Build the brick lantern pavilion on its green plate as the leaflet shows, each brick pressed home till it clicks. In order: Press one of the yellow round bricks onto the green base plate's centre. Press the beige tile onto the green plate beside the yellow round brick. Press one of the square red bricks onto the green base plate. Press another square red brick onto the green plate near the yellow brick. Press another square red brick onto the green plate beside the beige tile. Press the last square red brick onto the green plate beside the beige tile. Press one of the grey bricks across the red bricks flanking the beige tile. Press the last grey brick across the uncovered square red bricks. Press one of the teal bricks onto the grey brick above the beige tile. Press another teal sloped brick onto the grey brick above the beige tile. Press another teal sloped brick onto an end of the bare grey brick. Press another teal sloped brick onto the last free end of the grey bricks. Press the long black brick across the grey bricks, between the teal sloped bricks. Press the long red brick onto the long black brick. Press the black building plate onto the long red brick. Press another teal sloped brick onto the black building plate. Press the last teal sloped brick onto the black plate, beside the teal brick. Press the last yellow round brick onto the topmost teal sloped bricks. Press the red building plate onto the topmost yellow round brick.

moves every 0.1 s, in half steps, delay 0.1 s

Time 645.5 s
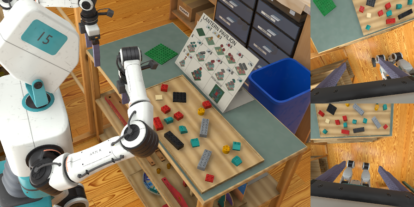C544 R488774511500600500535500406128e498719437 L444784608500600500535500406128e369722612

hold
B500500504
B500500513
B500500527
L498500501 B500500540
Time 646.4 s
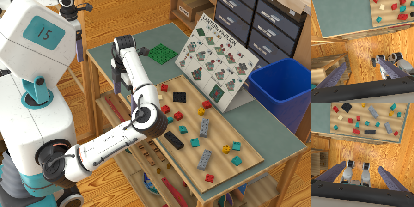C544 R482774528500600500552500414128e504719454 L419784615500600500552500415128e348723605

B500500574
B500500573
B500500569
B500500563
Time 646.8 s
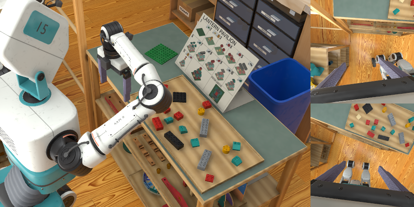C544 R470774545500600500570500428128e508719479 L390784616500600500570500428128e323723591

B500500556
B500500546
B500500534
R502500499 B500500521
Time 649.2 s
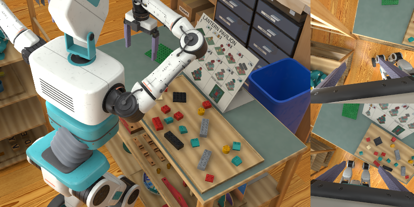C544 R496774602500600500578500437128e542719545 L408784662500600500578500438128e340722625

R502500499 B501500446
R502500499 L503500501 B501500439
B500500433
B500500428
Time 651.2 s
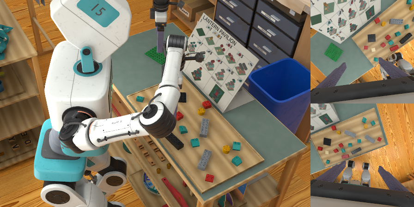C544 R525774528500600500502500400128e510719456 L515784635500600500502500400128e445722663

hold
hold
hold
R493500488
R483500470
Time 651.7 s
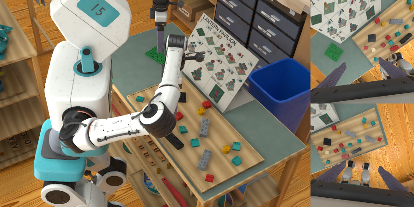C544 R525774528500600500502500400128e510719456 L515784635500600500502500400128e445722663

R472500447
R462500429
R457498421
R455500417e460510421
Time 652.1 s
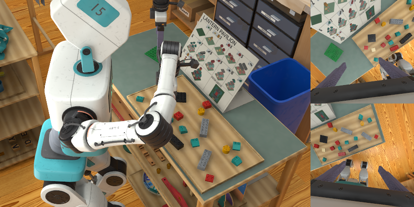C544 R520774518500600500502500400128e507720445 L515784635500600500502500400128e445722663

R454500415e454512423
R454500415e450518425
R454500418e448522428
R455498417
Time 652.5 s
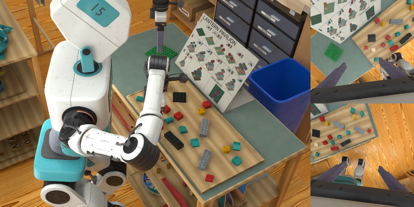C544 R510774499501600501502501400128e497724427 L515784635500600500502500400128e445723663

R455498417
R455500417
R459500424
R465500435
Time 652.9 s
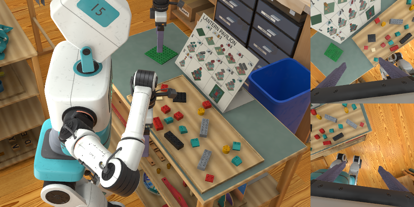C544 R500774481501600501502501400128e483732412 L515784635500600500502500400128e445722663

R476498454
R484498472
R493500488
hold
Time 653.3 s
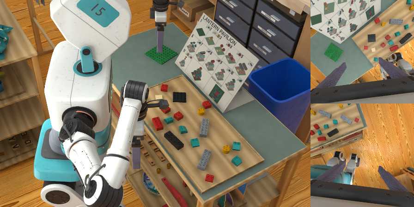C544 R494774471500600501502501400128e474738405 L515784635500600500502500400128e445722663

hold
hold
L500500500500498500500
L499502503497496499500
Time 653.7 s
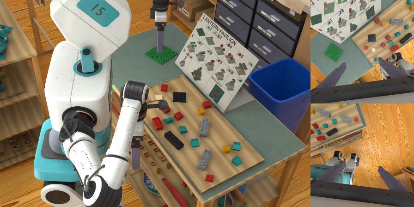C544 R494774470500600500502500400128e474738405 L515784635500600500502500400128e445722663

L499506507495492498500
L498510513493486499500
L498514513491482500500e487520510
Re495496498 L498518513488478500500e485526511
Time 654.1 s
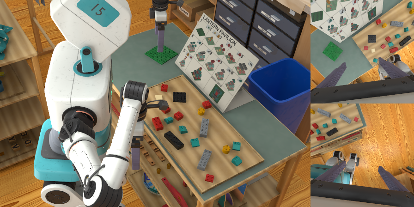C544 R494774470500600500502500400128e474738405 L515786637501600496509496400128e444725664

L498524513484476500500e484536516
L500530512482472501500e487542517
L501534506481470504500e491548517
L503540501480470505500e495556516
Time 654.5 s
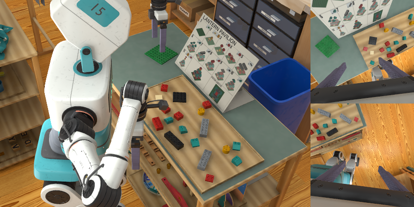C544 R494774470500600500502500400128e474737405 L514791639502599485527485405128e441733667

L506544494478472506500e500562516
L511548487477472508500e508564514
L516550475476474511500e516566512
L520552463476476514500e528566509
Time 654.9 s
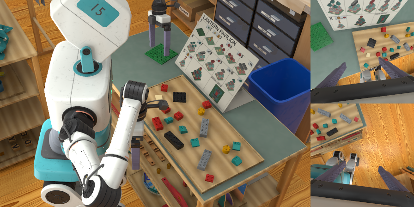C544 R494774470500600500502500400128e474737405 L516800638503595469549471417128e441746671

L526552453478478515500e539564503
Re501500502 L533552445481482515500e548564500
L539550434484484516500e562558495
L547544425487488517500e569550488
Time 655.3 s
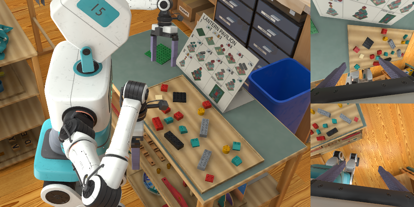C544 R494774470500600500502500400128e474737405 L522812628499588453565465433128e449761672

L551544420491492517500e581540481
L554538417499494514500e591526474
L554530417505496513500e594512467
L553526419510498510500e593502461
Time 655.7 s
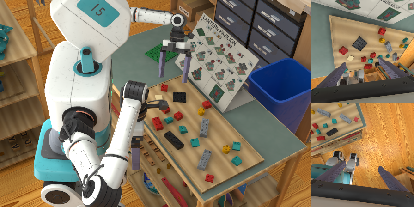C544 R494774470500600500502500400128e474737405 L533821610491584447574470440128e467770668

L553522424516498507500e590490456
L549518433520498503500e584478453
L547512446523498501500e577468449
L547506457527498499500e568456450
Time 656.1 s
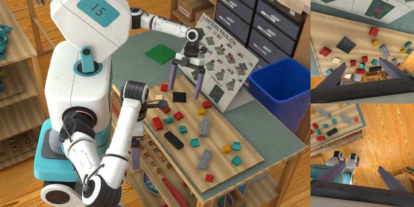C544 R494774470500600500502500400128e474737405 L544826594485589457576482438128e488768658

L546502467528496496500e559452450
Re498498501 L545496479527496491500e547450453
L541492488526496490500e539446455
L538488494526494490500e533454456
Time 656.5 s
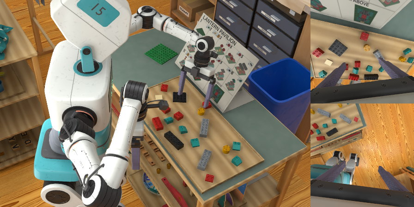C544 R494774470500600500502500400128e474737405 L555827586488596476577494437128e502758646

L537486500524494489500e523460464
L532486505519496489500e517462470
L526486506516496491500e513470474
L521490504512496493500e511478478
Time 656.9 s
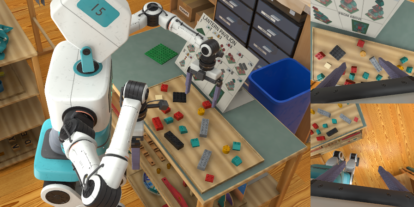C544 R494774470500600500502500400128e473737405 L563824586496600493580499439128e507749638

L513494502509498495500e506484485
L505496502
L501498502
hold
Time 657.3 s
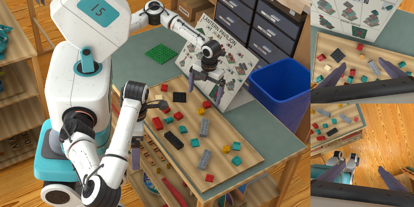C544 R494774470500600500502500400128e473737405 L566823587500600500581500441128e509745634

hold
hold
L500518500500500500462
L500540500500500500460
L500560500500500500460
